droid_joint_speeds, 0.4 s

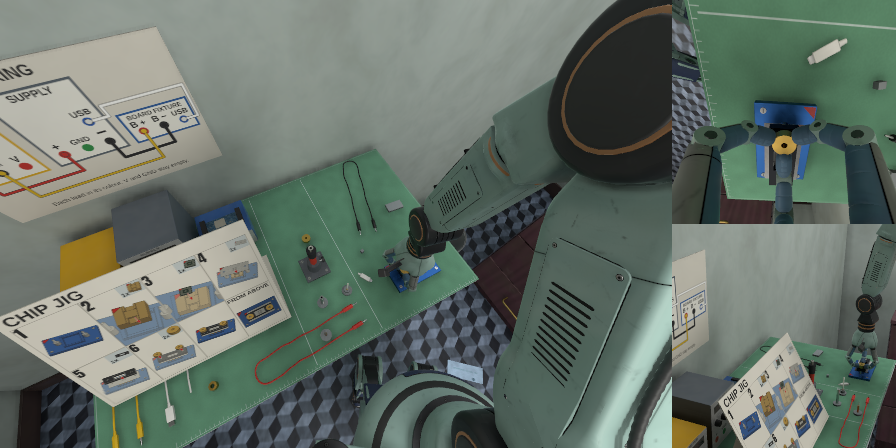R joints -13 24 137 -9 11 13, 299 72 39, 0 0 -100, 99 14 0, 21, tips 0 -19 132, 17 8 132, -16 9 132. Torso joints 277. Base. Camera 38 219 709, 49 7 -87, 13 -99 0

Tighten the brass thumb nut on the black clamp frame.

[0.02, 0.00, 0.00, 0.11, 0.01, 1.45, 0.95, 0.000, 0.000, 0.000, 0.000, 0.000, 0.000, 0.000, 0.000, 0.000, 0.000, 0.000, 0.000, 0.000]
